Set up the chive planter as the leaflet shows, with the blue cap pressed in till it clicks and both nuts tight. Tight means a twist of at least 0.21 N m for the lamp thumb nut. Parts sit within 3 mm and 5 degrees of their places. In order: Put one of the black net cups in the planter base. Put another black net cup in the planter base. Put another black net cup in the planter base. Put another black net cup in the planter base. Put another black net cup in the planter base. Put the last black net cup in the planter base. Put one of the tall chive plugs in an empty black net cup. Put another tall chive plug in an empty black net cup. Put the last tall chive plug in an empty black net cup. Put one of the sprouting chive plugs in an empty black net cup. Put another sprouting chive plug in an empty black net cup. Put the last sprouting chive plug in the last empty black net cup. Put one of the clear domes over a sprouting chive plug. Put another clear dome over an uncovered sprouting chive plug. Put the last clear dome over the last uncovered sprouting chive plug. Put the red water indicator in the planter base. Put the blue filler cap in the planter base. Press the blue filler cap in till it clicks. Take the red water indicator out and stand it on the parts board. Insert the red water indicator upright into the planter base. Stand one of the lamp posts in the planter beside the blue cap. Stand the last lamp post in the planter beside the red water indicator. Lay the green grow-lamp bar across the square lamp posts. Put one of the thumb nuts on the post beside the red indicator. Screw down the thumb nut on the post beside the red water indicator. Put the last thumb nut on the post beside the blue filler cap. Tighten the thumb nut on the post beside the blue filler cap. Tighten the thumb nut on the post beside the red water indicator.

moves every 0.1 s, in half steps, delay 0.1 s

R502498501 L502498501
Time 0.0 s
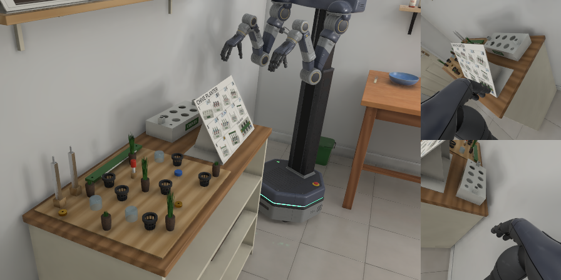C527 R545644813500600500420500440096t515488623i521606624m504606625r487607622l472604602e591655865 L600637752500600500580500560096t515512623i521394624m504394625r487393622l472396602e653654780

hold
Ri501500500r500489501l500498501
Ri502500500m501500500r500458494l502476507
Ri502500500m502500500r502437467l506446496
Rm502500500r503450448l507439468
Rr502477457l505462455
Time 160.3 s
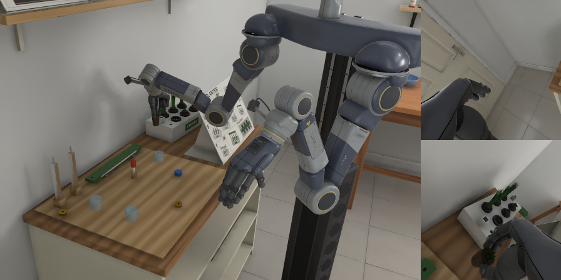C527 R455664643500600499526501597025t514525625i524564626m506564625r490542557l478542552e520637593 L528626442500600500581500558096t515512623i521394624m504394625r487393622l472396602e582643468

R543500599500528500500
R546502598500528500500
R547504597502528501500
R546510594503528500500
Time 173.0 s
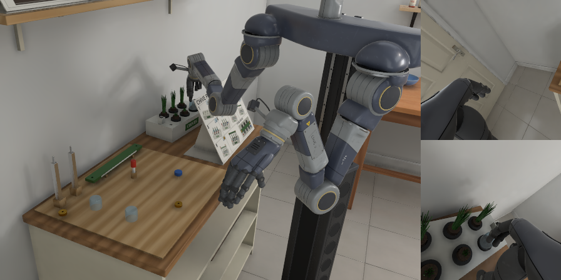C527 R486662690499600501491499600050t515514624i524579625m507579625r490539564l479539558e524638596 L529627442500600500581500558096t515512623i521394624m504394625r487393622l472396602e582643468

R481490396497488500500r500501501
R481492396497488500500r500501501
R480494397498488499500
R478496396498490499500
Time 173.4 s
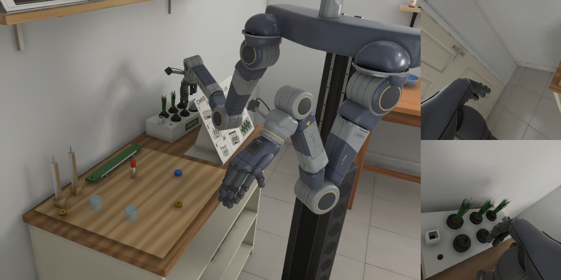C527 R481660667499600501482499598050t515514624i524579625m507579625r491540565l479539559e529644583 L529626442500600500581500558096t515512623i521394624m504394625r487393622l472396602e582643468

R479500395497490500500
R481500396499488502500
R481500396500488500500
R480502397498488499500
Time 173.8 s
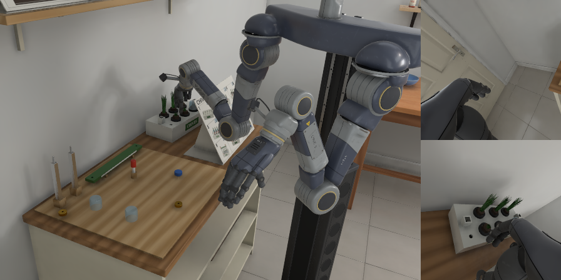C527 R476660644499600501474499596050t515514624i524579625m507579625r490540566l479539559e536648572 L528626442500600500581500558096t515512623i521394624m504394625r487393622l472396602e582643468

R480504397498488499500
R481504396498490499500
R480504397499490502500
R480504397499488502500
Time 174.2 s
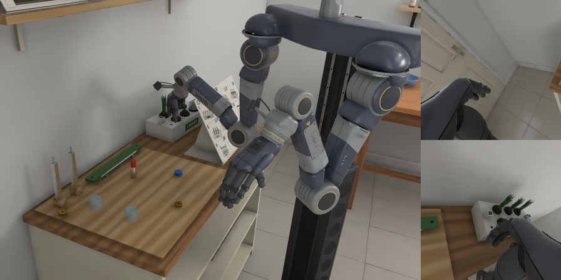C527 R471661621499600501466499594050t515514624i524579625m507579625r490540566l479539559e544649567 L529626442500600500581500558096t515512623i521394624m504394625r487393622l472396602e582643468

R480504397498488499500
R480506397498490499500
R480508397500490500500
R480508397500488500500
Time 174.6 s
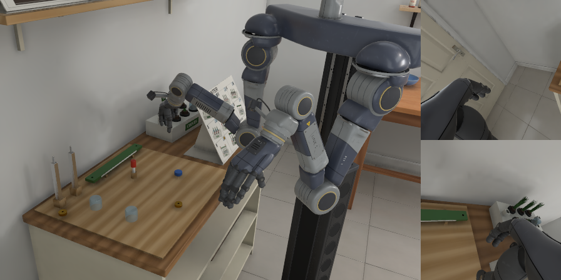C527 R466662598499600500458499591050t515514624i524579625m507579625r490540566l479539559e547649566 L529626442500600500581500558096t515512623i521394624m504394625r487393622l472396602e582643468

R478508399497488500500
R480510400497488500500
R481512398498488499500
R481512398500490500500
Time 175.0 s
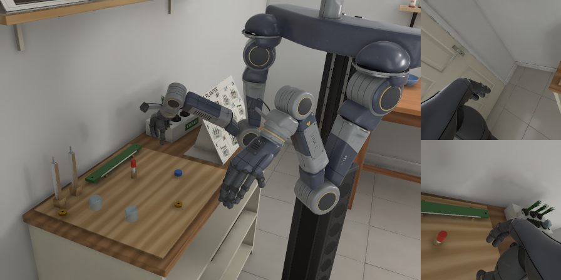C527 R461665575499600500450499587050t515514624i524579625m507579625r490540566l479539559e543649566 L529626442500600500581500558096t515512623i521394624m504394625r487393622l472396602e582643468

R478514399500490500500e457496506
R478516399498488499500
R481518403498488499500
R482520401499488502500
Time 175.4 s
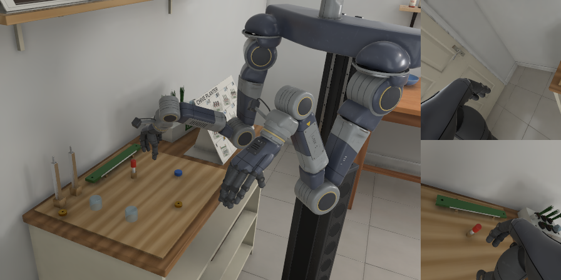C527 R456668552500600501443499582050t515514624i524579625m507579625r490540566l479539559e533648566 L529626442500600500581500558096t515512623i521394624m504394625r487393622l472396602e582643468

R480522400499490502500
R480526400497488500500
R481530403497488500500
R483536407500488500500
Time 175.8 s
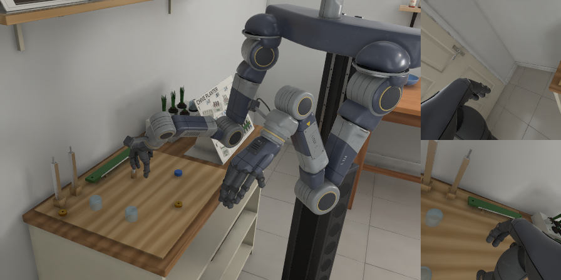C527 R451674530499600500436499577050t515514624i524579625m507579625r490540566l479539559e522645561 L529627442500600500581500558096t515512623i521394624m504394625r487393622l472396602e582643468

R484544412500488500500
R487552432497490500500
R491554454497492500500
R498534479
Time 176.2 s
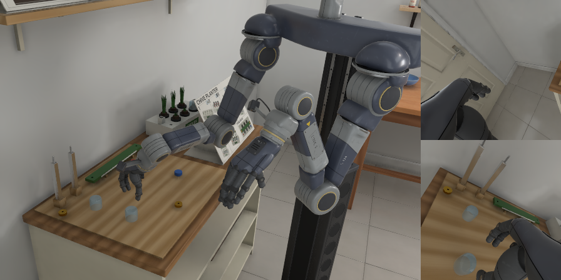C527 R448685513500600500430500572050t515514624i524579625m507579625r490540566l479539559e516641554 L529627441500600500581500558096t515512623i521394624m504394625r487393622l472396602e582643468

hold
hold
R500498503
R500502503
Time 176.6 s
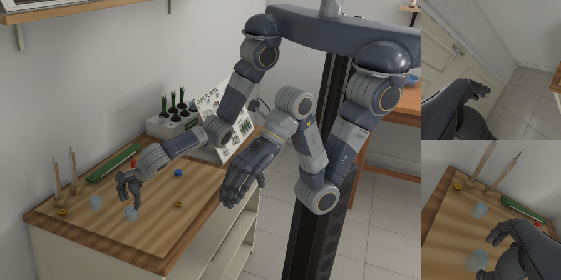C527 R447688511500600500429500571050t515514624i524579625m507579625r490540566l479539559e516641554 L529626442500600500581500558096t515512623i521394624m504394625r487393622l472396602e582643468

R502522504
R503542507
R503546507
R502540504
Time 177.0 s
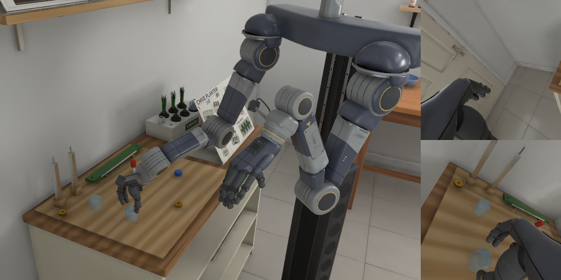C527 R447694512500600500429500571050t515514624i524579625m507579625r490540566l479539559e517642554 L529627442500600500581500558096t515512623i521394624m504394625r487393622l472396602e582643468

R503524502
hold
R503498500
hold
